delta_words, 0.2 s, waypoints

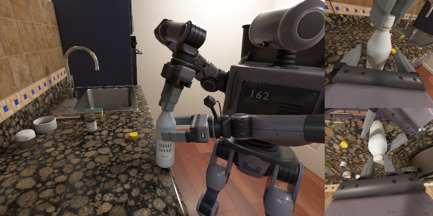R 18 189 471, -31 94 -14, 41 0 -91, 30. L 33 268 468, -93 22 29, 30 1 95, 94. Camera 425, 1 39 92, 100 -3 0

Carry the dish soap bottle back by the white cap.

R left 78 up 22 away 8 tipaway 0 close 30 L right 45 down 6 near 14 tipaway 0
